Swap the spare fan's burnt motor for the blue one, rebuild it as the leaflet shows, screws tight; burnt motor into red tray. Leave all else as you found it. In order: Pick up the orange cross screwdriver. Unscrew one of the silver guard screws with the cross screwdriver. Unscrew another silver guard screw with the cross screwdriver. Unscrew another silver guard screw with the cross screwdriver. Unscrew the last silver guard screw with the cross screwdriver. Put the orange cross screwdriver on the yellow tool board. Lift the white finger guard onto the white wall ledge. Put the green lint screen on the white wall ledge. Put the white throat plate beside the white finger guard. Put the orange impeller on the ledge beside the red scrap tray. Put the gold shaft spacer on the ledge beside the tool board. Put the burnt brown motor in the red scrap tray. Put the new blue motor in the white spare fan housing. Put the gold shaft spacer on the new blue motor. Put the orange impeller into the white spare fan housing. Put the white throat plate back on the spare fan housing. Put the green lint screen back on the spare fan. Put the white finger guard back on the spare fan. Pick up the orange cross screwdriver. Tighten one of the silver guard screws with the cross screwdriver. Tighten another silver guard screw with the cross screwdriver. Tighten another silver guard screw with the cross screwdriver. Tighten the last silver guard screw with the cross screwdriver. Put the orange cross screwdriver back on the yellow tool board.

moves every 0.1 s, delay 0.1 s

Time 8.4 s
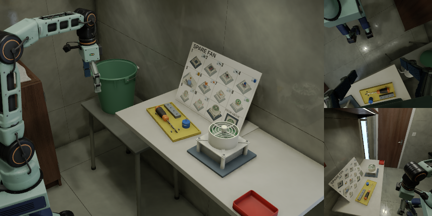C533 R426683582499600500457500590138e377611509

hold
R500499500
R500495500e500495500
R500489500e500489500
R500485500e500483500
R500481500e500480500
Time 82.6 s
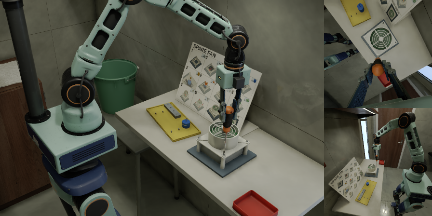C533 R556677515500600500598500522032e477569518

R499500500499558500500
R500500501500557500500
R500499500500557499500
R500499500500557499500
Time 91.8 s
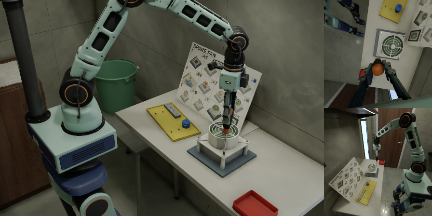C533 R556678516500600500535499594032e477568512

R500502501500441501500
R500502500500440501500e503502484
R500502500501441500500
R500502500501440500500
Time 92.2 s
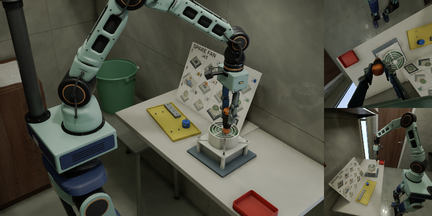C533 R556678516500600500449500586032e477569507

R500502500500440500500
R500502500500441500500
R500502500500441500500
R500502500500441500500
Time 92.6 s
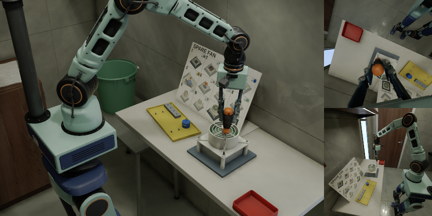C533 R556678516500600501401500514032e478569501

R500502500500440500500
R500502499501440500500
R500502499501441500500
R500502499500441500500e503506482
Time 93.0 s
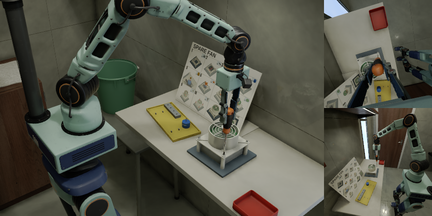C533 R556678516499600501428500431032e479571496

R500501500500445500500
R500498499500469500500
R500495500501498500500
R500494500500527500500
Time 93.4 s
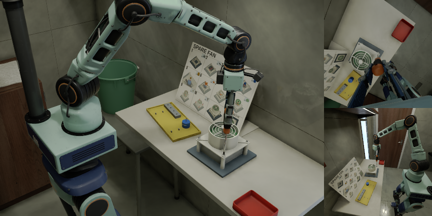C533 R556677516499600501491501400032e479572490

R500497501500548500500
R500499501500557500500
R500500500500557501500
R500500500499557501500
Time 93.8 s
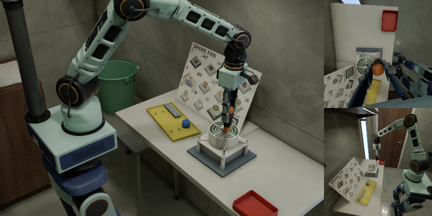C533 R556676516499600502435501424032e478570495

R500500500499558500500
R500500500500557500500
R500500500500558500500
R501499500500558500500
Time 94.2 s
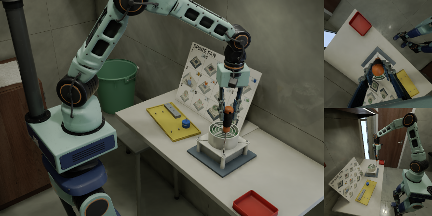C533 R556676516499600502400499502032e477569501

R500499500500558500500
R500500500500557500500
R500500500500558500500
R500500500500559500500
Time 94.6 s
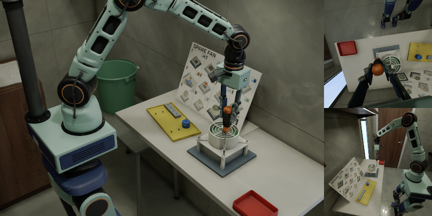C533 R556676516500600502438499578032e477568506

R500500500500558500500
R500500500500558500500e500500508
R500499499500558500500
R500499499500558500500
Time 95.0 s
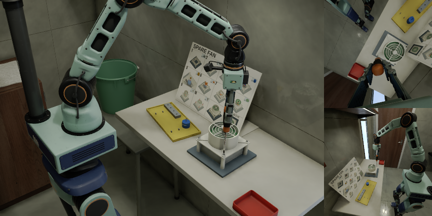C533 R556677516500600501522499598032e476568511

R500500500500558500500
R500500500500558500500
R500500500500559500500
R499500500500558500500
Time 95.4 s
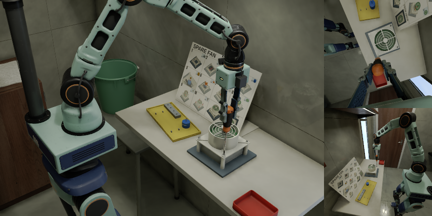C533 R556676515500600500590500544032e476568516

R499500500500558500500
R499500500500558500500
R500500500500558500500
R500500500500558500500
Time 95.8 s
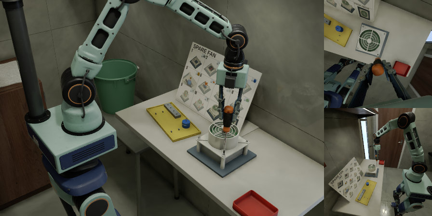C533 R556676515500600500591500458032e476569521

R500500500500558500500e502503510
R500500501500558500500
R500500500500554500500
R500500500500533500500
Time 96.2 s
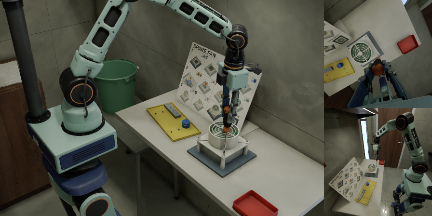C533 R556677516499600500525501403032e477570526

R500499500500511501500
R500499500500502501500
R500500500
hold
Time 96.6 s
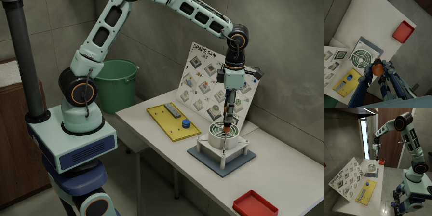C533 R556676516498600500495500400032e477571528

hold
R500504500
R500507500500496499500e502502504
R500505500500475499500e501501502
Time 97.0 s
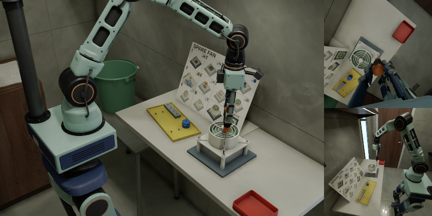C533 R556677516499600500495500400032e477571528

R500502500500453500500e500498493
R500502500500443500500
R500502499500441500500
R500502499500441500500
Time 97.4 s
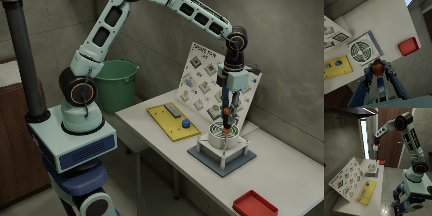C533 R556678516500600500552500414032e477570526

R500502499500440501500
R500502500500441501500
R500502500500441500500
R500502500500442500500
